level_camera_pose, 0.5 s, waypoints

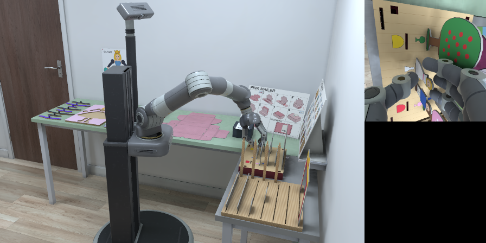R 413 748 1700, 37 92 -13, 87 -39 -30, 25, tips 0 -24 176, 30 4 174, 0 24 179, -30 19 178. Base. Camera 858, 0 35 94, 100 0 0
R603687675537592487587461470025t500500500i500500500m500500500r500500500 B500500500

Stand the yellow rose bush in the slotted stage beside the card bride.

R603680675537592487587461470017t500503500i500515504m500495499r500499500
